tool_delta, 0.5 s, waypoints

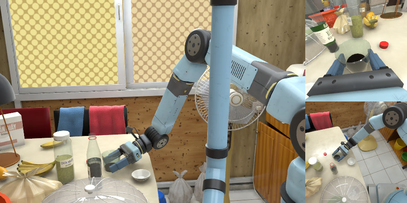R -179 564 1084, -84 34 -42, -45 0 89, 70. Camera 593, 0 27 96, 100 2 0

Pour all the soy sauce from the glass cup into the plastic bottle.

R544500486500500500491
